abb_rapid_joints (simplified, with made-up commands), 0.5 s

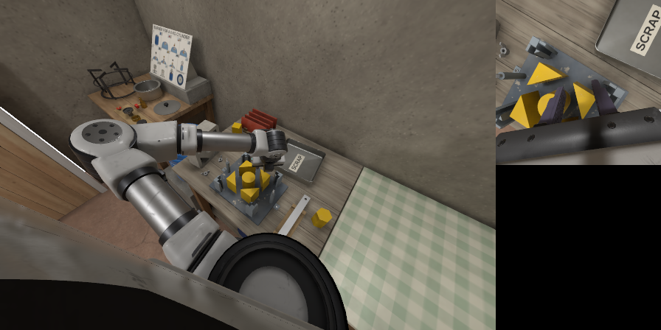R joints -75 104 100 135 110 71 -87, 656 93 901, 35 15 -92, 38 -92 -1, 43. Torso joints 647. Base. Camera 241 24 1432, 59 20 -79, 32 -95 0
MoveAbsJ [-75.5,104.0,99.9,134.7,110.4,71.0,-87.2], v10, fine, tool0;
g_MoveTo 43.4;
Set_torso [646.9];
Set_base [0.0,0.0,0.0];

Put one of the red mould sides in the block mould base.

MoveAbsJ [-76.8,102.8,99.7,114.0,105.0,60.2,-57.6], v300, fine, tool0;
g_MoveTo 62.4;
Set_base [-0.1,0.3,0.0];
